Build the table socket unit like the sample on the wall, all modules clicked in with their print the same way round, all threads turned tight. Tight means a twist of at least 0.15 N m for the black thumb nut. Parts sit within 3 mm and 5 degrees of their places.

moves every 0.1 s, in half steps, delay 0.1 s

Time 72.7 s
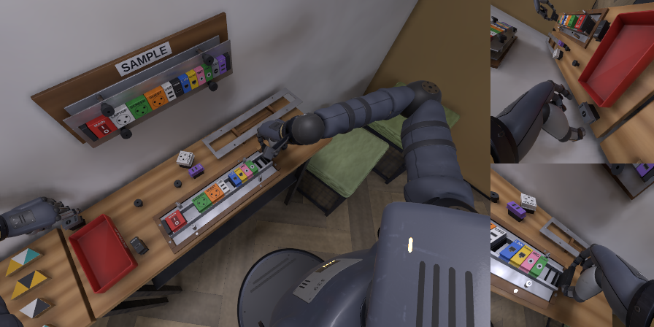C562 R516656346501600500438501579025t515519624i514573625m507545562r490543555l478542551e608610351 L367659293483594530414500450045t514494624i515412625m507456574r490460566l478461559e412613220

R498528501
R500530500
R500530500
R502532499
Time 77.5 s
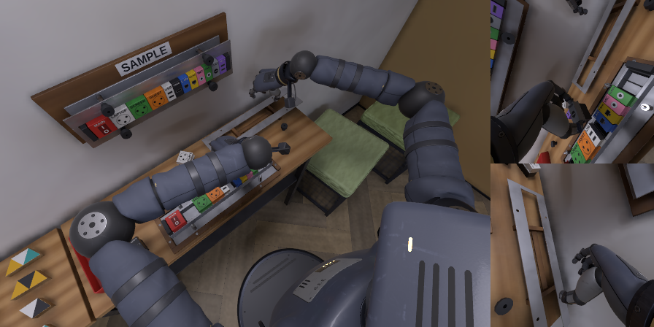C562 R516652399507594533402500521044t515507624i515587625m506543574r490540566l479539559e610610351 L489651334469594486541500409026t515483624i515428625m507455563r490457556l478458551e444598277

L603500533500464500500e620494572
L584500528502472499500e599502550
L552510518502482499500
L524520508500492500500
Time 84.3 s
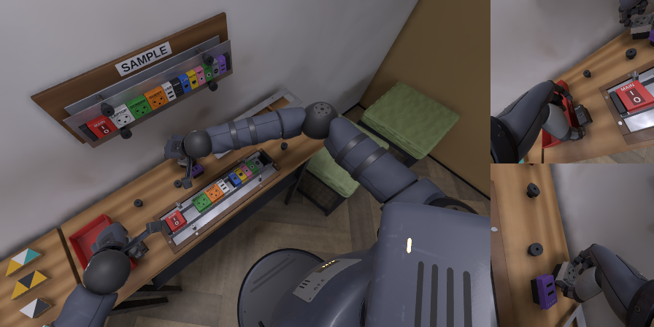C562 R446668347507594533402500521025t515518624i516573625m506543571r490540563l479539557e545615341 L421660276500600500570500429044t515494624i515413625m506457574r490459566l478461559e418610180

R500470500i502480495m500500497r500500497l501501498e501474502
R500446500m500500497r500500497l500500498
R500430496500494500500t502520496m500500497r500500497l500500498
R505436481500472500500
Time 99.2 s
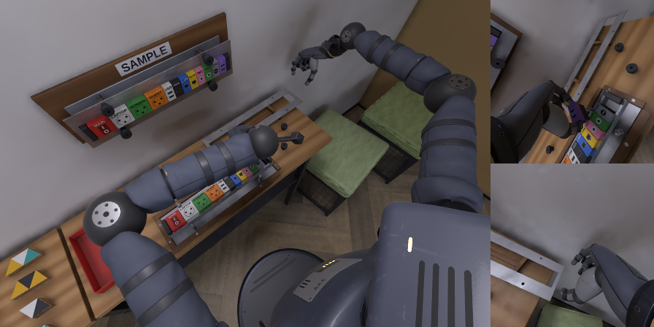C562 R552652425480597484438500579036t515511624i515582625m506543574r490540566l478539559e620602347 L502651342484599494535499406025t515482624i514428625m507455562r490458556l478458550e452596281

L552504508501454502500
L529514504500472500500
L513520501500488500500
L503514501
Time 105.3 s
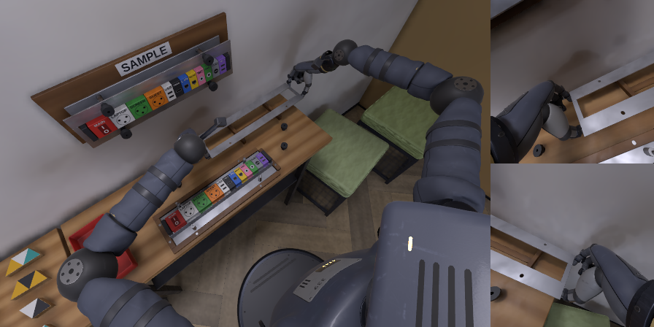C562 R546660413481597484439501579036t512512624i514582625m506543574r490540566l479539559e626600344 L460660347520597515562499422037t512489624i514418625m507456574r490460566l479461560e421618249

R457498411496498500500t504505500i502495500m500500497l501500497 L474498422499502496500t508499501
R457498411t504502500i502498500m500500497r500500497l500500498 L474498422t509499501
R457498411t504500500i502499500m500500497 L472496423499502496500i502500501
R458498409497500499500t504499500i502499500r500501499 L474496420t509499500e481490417
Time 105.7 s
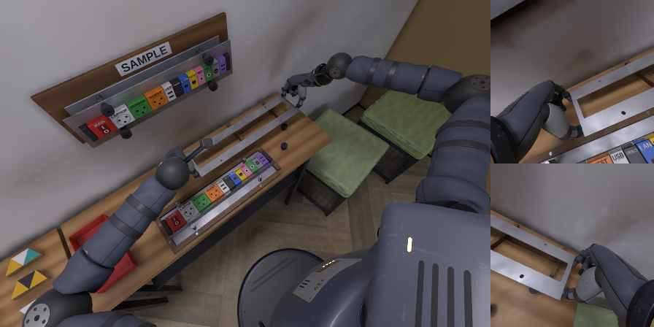C562 R539660396481597483439502579032t511515624i513580625m507543570r490540562l479540556e629598342 L453660330521597514562498422037t513489625i515418625m507456574r490460566l479461560e414618232

R458496409i502499500m500500501e501490497 L474498420497502499500t509499500
R459496411t504499500i502500500r500500501l500500501e498504501 L474498422497502499500t509499500
R459498411496498500500m500500502 L474500422499502496500t510499500
R457496411r500500502l501500502 L472496423499502496500
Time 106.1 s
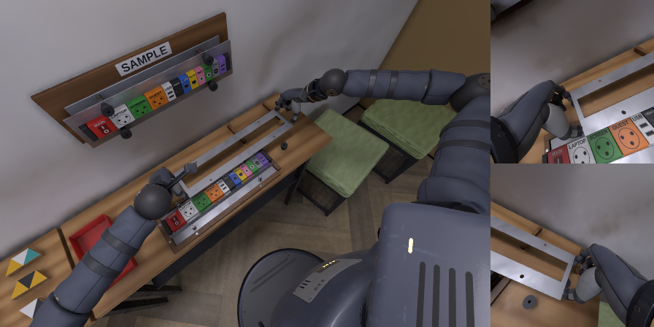C562 R532660379482597482440504580033t511514624i513581625m507543570r490541562l478540556e630597342 L446660313522597512562496421037t514489624i515418626m507456574r490460566l479461560e411617213

R457498410m500500501 L472498421i502501500
R459498411498498501500m500500501 L472496423499502498500t510499500
R461498414497498499500m500500501 L476498426499502496500
R464500424t504498501m500500501e468484512 L482500436i502500500
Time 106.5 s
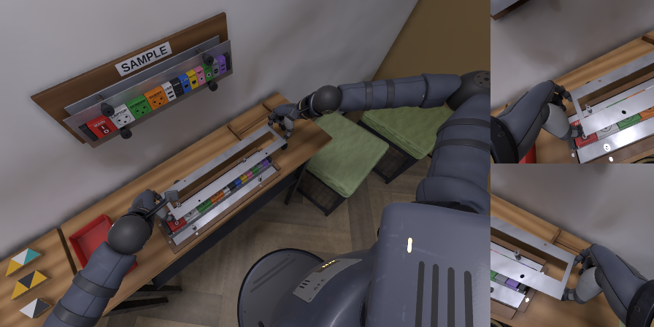C562 R524660361483597481440506580033t511514624i513582625m506543571r490541564l479540558e626595344 L438660296523597511561494421037t514489624i515418626m507456574r490460566l479461560e414615192

R469502437e470488512 L484502448t510498500
R479508457496498501500r500500501e478494509 L494510468
R488514475 L501516487
R492514486 L508512499
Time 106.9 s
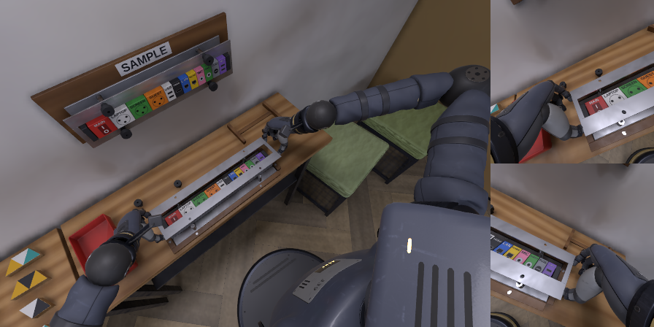C562 R520661351484597480441507580034t510514624i513582625m506543572r490541564l479540558e621594345 L434661286524596511561494421037t515489624i515418625m507456574r490460566l479461560e417614182

hold
R493498492
Li501500500
L510500503
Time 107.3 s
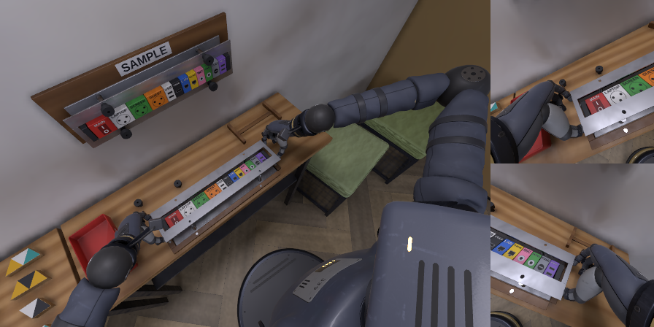C562 R520663351484596479441507580034t510514624i513582625m506543572r490541565l479540558e621594345 L434663285524596510561493421037t515489624i516418625m507456574r490460566l479461560e417614182

R493502492 L508504503499500498500t510498500
R492508490500496500500 L507510502499500496500
R492508490 L509510501
R492506490 L509508501
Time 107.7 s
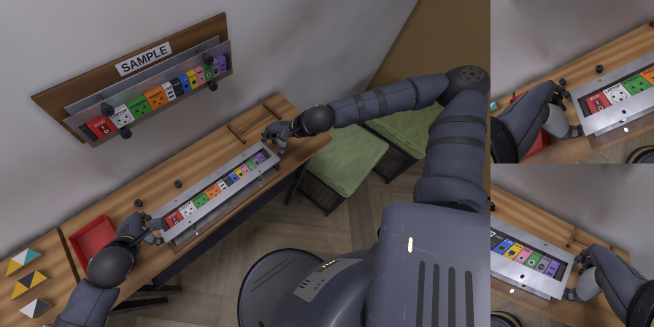C562 R520664351484597479440508580034t510514624i513582625m506543572r490541565l479540558e620595346 L434664285525596510561492421037t515489624i515418625m507456574r490460566l479461560e417614182

R496504489498498501500 L511504500
R498500488 L513500499
R499498487 L515498499i501501501
R499498485 L513498499
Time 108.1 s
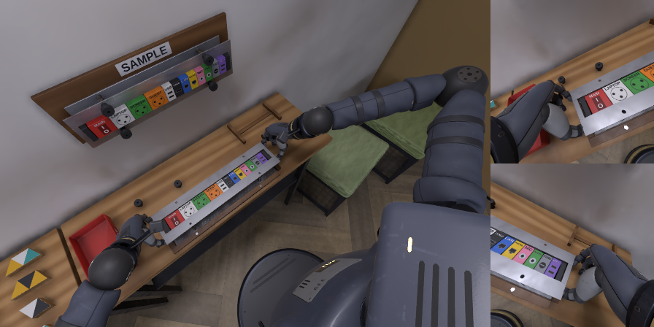C562 R520665350485596479441508580034t510514624i513582625m506543572r490541565l479540558e621595346 L434665284525596510561492421037t515489624i515418625m507456574r490460566l479461560e417614181

R498498488 L513498499
R498498488501498502500 L513500499502500499500
R498500488507498506500 L513500499508500503500t504496500i501503500
R496500489512496510500 L511500500512500508500t502491499i501508499m500500498r500499498l500499498
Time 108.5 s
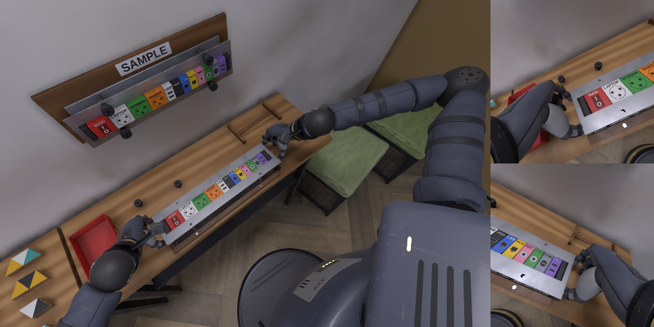C562 R521665349484597480441507580034t510514624i513583625m506543572r490541565l479540558e622596346 L435665283525596510561493421036t515488624i515417626m507456574r490460566l479461560e418614179

R495502491508496510500 L510504503t501486499i501513499m500500497r500500497l501500497
R494506496 L507508506t502490499m500500497r500500497l501499497
R493510498 L505510507t503497500i501506499m500500497r500500497l501499497
R492512497 L507512506t503503501i501500500m500500497r500500497
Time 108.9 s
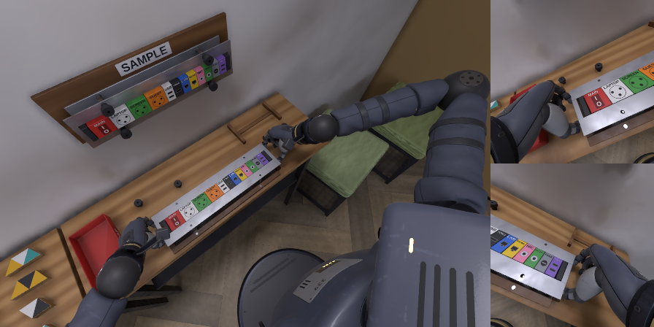C562 R520666349480597484440501580034t511513624i513582625m506543572r490541565l479540558e623598346 L435666284521597515561499421023t512479623i514425625m507456571r490460563l479460557e418614179

R494514496 L506512504t503505501i501497500m500500497r500500497l500500498
R494512496 L508512503t503505501i501496501m500500497r500499498
L508510503t503504500m500500499r500499500
R497506497 Lt503504500i502497500m500500501r500499501l500500501
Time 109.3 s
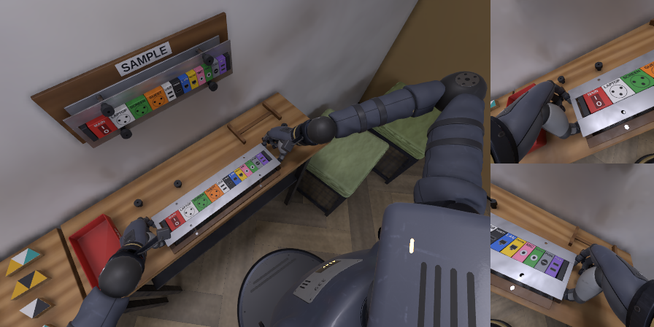C562 R520668349479597484440500580035t512512624i513581625m506543572r490541565l479540558e622599346 L435668284521597515562499421028t512483624i514422625m507456567r490459560l479460554e418614179

Li502498500m500500503r500500502l500500502
R496504495499498498500 Lt502503500m500500503r500500502
Rm500500501l500500501 Li501498500m500500503r500500502l500501502
L505502502r500500502
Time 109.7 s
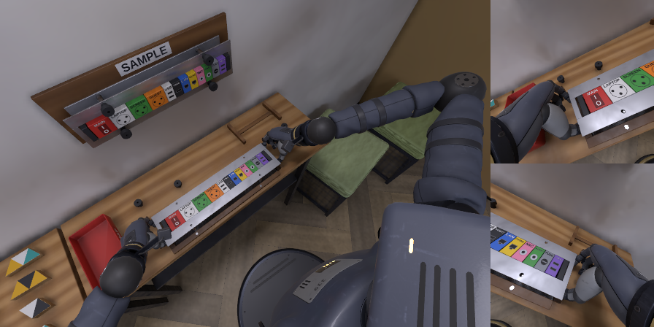C562 R520669349480597484440501580035t512512624i513581625m506543572r490541565l479540558e622599346 L435669284521597515562499421031t513485624i514421625m507456570r490459562l478460556e418614179

R496498495
R496492495 L505492502t502502501m500500501l501500501
R496486495 L505486502
R495484498497498499500 L506484504499502498500r500500501
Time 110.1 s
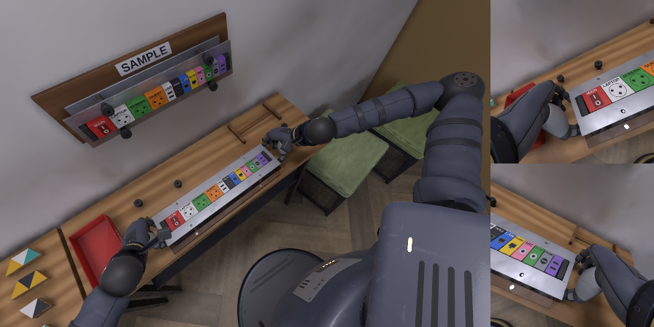C562 R520668349480597484440501580035t512512625i513581625m506543573r490541565l479540559e622599346 L435668284521597515562499421032t512486624i514421625m507456572r490459564l479461558e418614179

R496486501494498496500e491480499 L505488507496502495500
R494490502494498496500 L504490509493502494500m500500501
R493492503494498496500 L503492507493502494500
hold
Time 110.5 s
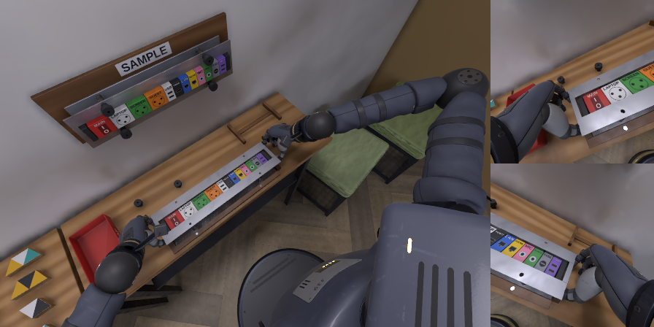C562 R520666350483596480440506580035t512512625i513581625m506543573r490541565l479540559e621596346 L434666285524596512561494421032t512486625i514420625m507456572r490459564l479461558e417615181

hold
L508498503
hold
L506498504500502500500
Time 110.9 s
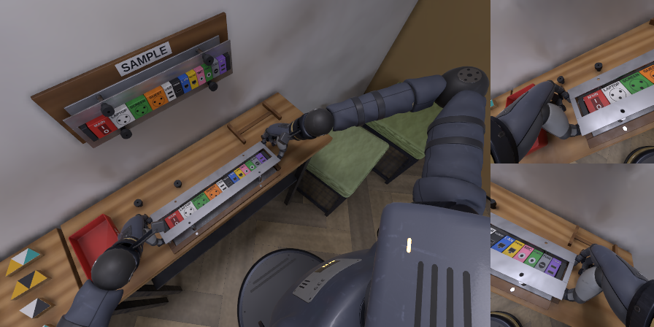C562 R520666350483596479440507580035t512512625i513581625m506543573r490541565l479540559e621596346 L434666285525596511561493421032t512486625i514420625m507456573r490459564l479461558e417615182

R498502494 L507500502
R500504494 L509504501
R498508494 L509506501500502500500
R499508496 L508506503
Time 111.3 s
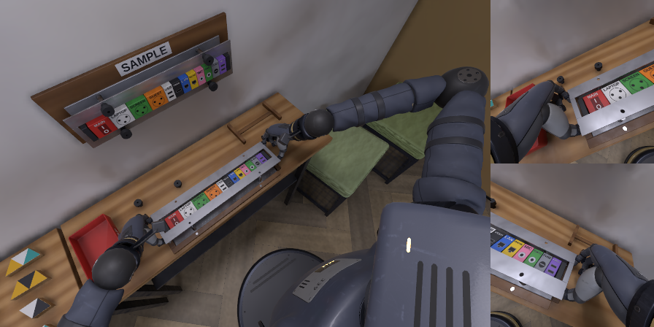C562 R520666350483596479440507580035t512512625i513581625m506543573r490541565l479540559e621596346 L435667285525596510561493421033t512486625i514420625m507456573r490459564l479461558e417615182

R498504494 L509504501
R499500492 L510502498
R500498489 L511500496
R502498489 L511500496
